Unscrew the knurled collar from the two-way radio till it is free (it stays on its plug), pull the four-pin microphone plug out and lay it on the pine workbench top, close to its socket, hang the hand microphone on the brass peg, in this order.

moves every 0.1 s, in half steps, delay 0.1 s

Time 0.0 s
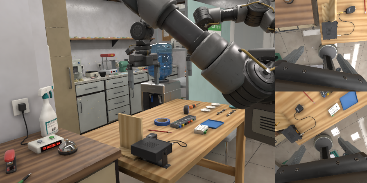C511 R576536538500600500586500550110e636466516 L505538478500600500586500551110e503461415

hold
R500496500 L500496500
R500486500e500486500 L500486500e500486500
R500472500e502470501 L500470500e500470500
R501458498e502456501 L501456498e500456500
R501448498e500452497 L501448498e503452500
R501442498e497450495 L501444498e504450498
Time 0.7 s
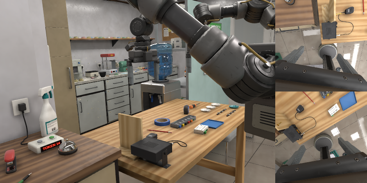C511 R576530538500600500586500550110e636458515 L505532478500600500586500551110e503454415

R500448500e498452496 L500448500e503452500
R500452500e500454497 L500450500e502454501
R500456500e500456500 L500456500e499456502
R500452500e500454500 L502454501e500454500
R500454500e500454500 L502456501e500454500
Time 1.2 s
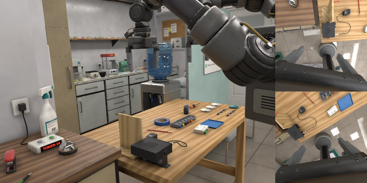C511 R576516538500600500586500550110e636446515 L505518478500600500586500551110e503442415

R500454500e500454500 L500454500e500454500
R500456500e500454500 L501456498e500456500
R500456500e502456501 L501456498e500456500
R500456500e502456501 L500456500e500456500
R502460501e502458504 L500460500e497458500
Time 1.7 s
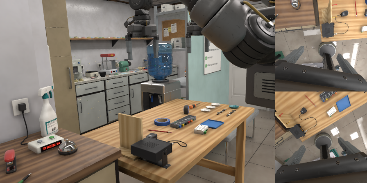C511 R576506538500600500586500550110e636435514 L505508478500600500586500551110e503431415

R503472500e504464508 L500472500e494466500
R501486498e502480507 L500486500e494480500
L500496500
R499500502
hold
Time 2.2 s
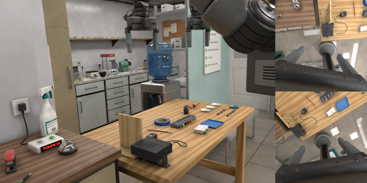C511 R576501538500600500586500551110e636431516 L505503478500600500586500551110e502426415

hold
hold
B500500502
B501500508
B503500517
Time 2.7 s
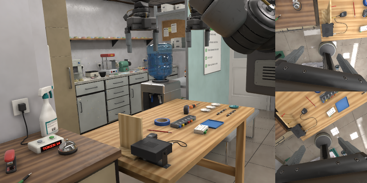C511 R576501538500600500586500551110e635431516 L505503478500600500586500551110e502426414

B505500527
R494500498 B506500537
L496502496 B507500546
B509500555
B511501562
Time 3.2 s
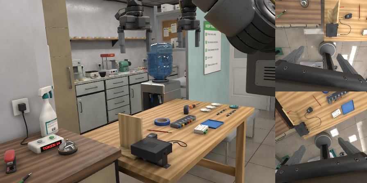C511 R559501533500600500579500561110e618431518 L496503464500600500579500561110e501426398

L499498498 B512501568
R499500498 B512501573
R499500498 L499500498 B513501578
B513501581
B514501583
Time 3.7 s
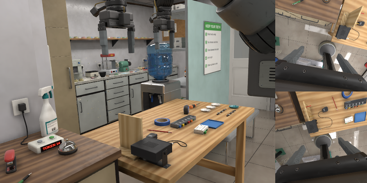C511 R522501511500600500558500581110e585431515 L481503427500600500558500581110e504426368

B514501584
B514501585
B514501584
L502498499 B514501581
B513501577
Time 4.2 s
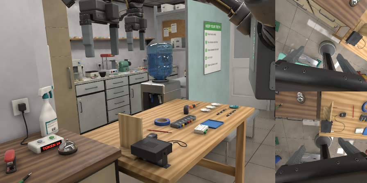C511 R494501482500600500534500594110e551431501 L478503390500600500534500594110e518426337

B512501572
B511501565
B510501559
B508501551
B507501542
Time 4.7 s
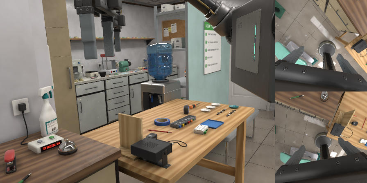C511 R476501448500600500509500600110e529431484 L484503355500600500508500600110e534426317

R502498504 L502498504 B506501535
B504501525
R501500504 L499500504 B502500515
R501500506 L499500506
hold
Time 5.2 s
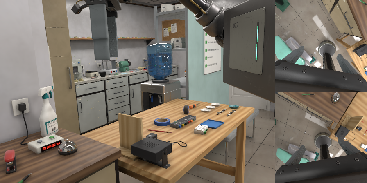C511 R472501437500600500501500600110e522431477 L488503345500600500500500600110e541426311

hold
hold
R500500498 L500500498
hold
hold
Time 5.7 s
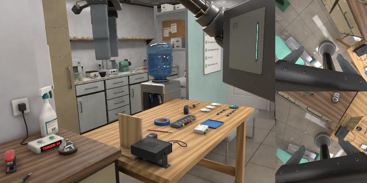C511 R472501438500600500501500600110e522431478 L488503346500600500500500600110e540426312

hold
hold
R510520516497492504500e499498544
R521542530493484507500e493504592
R532564550490476512500
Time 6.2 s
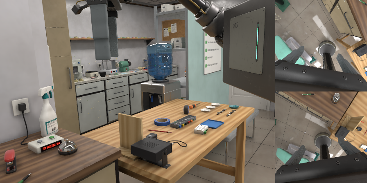C511 R473504439499600499497501600110e522431486 L488503346500600500500500600110e540426312

R541576560488470514500
R546582564485468516500
R546582563485470516500
R547582559485472516500e512550622
R549584557487472516500
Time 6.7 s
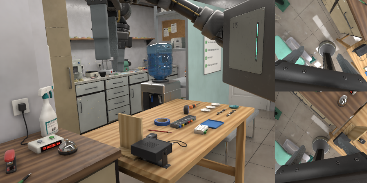C511 R483523454487598486472510596110e522441519 L488503347500600500500500600110e540426312

R549582557488474514500
R549582561488476514500
R548582563487478516500
R549582561489478516500
R551582559489480516500e551584598
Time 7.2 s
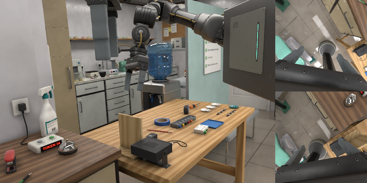C511 R495543468478594472451514586110e528460545 L488503346500600500500500600110e540426311

R551580557487482516500e565590596
R553580560487482516500
R553580560487484516500
R553580562487486516500
R555582562487488516500
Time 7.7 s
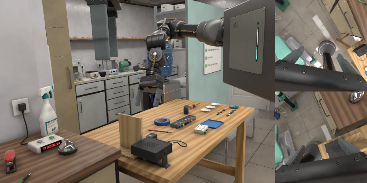C511 R508563483471586459437515576110e549483568 L488503346500600500500500600110e540426312

R553580560487488518500
R554578556489490518500
R556578556487492516500
R555578558487492516500
R553576560487494518500
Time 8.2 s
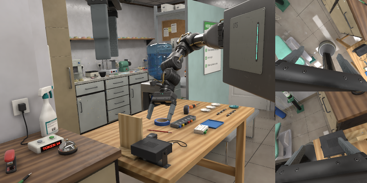C511 R522583497463577448429513569110e579497579 L488503346500600500500500600110e540426312

R553578560487496518500
R555578560487498516500e536522500
R553576558487498516500e522528500
R550566551489498514500
R542552539490500511500
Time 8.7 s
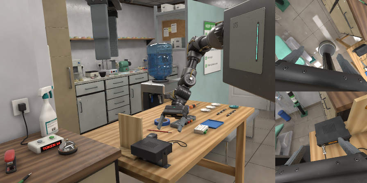C511 R535602512455565439425509565110e587503580 L488503346500600500500500600110e540426312

R523528520
R511512508498500502500
hold
hold
hold
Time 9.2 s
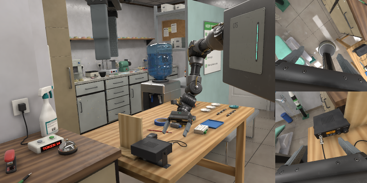C511 R539607516453561436424509565110e587506579 L488503346500600500500500600110e540426312

R495508495490500488460
R491516492478500474460
R486524488464500460460
R486528486458500450460
R485526483456500446460
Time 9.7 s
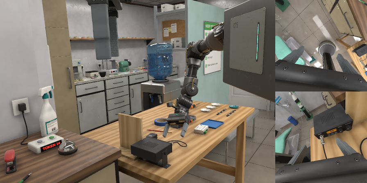C511 R537611514465557426428534561083e580511577 L488503346500600500500500600110e540426312

R489524482456498446460
R491518480456498448471
R493518479456500448500
R494514477458500450500
R496512477459500453500
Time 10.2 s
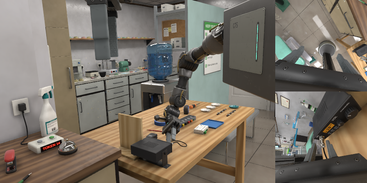C511 R534616510487536408455581538032e570527569 L488503346500600500500500600110e540426312

R495510479465500458500
R496508485473500467468
R497504491485500481500
R501500496
hold
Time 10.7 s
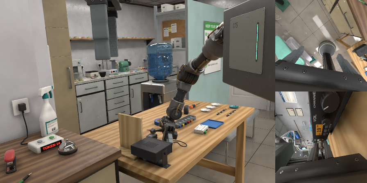C511 R534618506495516401480597517018e569539563 L488503346500600500500500600110e540426312

hold
R501500496500500500500
hold
hold
R499502496515500519500
R499502496530500537500
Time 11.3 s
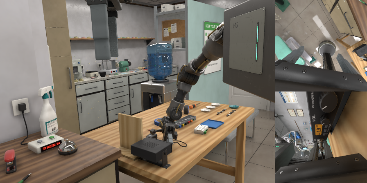C511 R534618506493521402474594522018e569538564 L488503346500600500500500600110e540426312

R498504498547500557500
R498504500558500568500e499412540
R498502502563500573500
R498502502562500575500
R497500504562498575500
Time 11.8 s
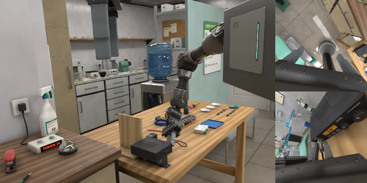C511 R533619506472553420435551556018e571519573 L488503346500600500500500600110e540426312

R498498502562498575500
R498498502561498573500
R498496502559498571500
R498496500557498568500
R498494500557498568500
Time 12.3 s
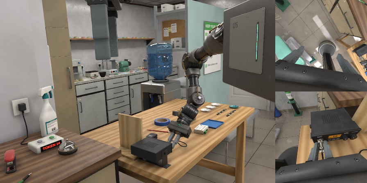C511 R532619507435560452427471562017e578525572 L488503346500600500500500600110e540426312

R498494500557496570500
R498494498559496573500e547608449
R499494496560498575500e571612439
R501494496561498573500e586604433
R503494496554498564500e578584434
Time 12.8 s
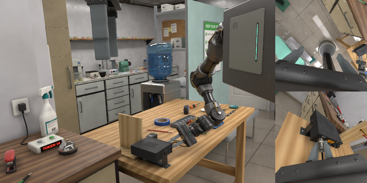C511 R531618508407529475465411530017e591550560 L488503347500600500500500600110e540426312

R505494495542500550511e562564443
R505496495526500529500
R505498495510498512500
hold
R502502500496500497500
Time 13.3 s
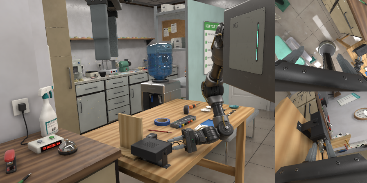C511 R532618507403511479487401511028e599559552 L488503346500600500500500600110e540426312

R498504500483500481500e514474525
R496504499466500460500e516446549
R498502500447500438500
R501502496436498424500
R503502496431498417500
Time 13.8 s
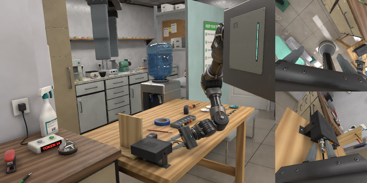C511 R531619507412538471453421540028e598544564 L488503346500600500500500600110e540426312

R502502498431498417500
R504502499431498417500
R506502499433498418500
R509500497433498416500
R506498499429498413500
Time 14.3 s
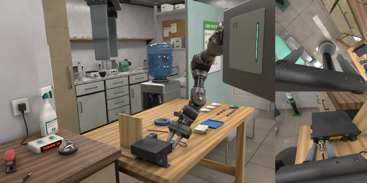C511 R532619506448561440424499565028e588523575 L488503346500600500500500600110e540426312

R504498499427498413500
R502498500427500413500
R502498498426500411500
R502496498427500413500
R501494496437498427500
